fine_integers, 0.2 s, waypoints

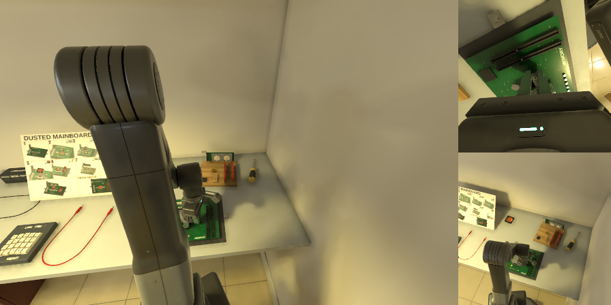R 342 -137 43, 0 0 -100, -78 63 0, 13. Base. Camera -92 -42 651, 72 -39 -57, -48 -88 0
34229,-13743,4275,-13490,28363,-2,1287,0,0,0

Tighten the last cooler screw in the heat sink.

34760,-13806,4179,-25076,18929,43,1287,62,-20,4
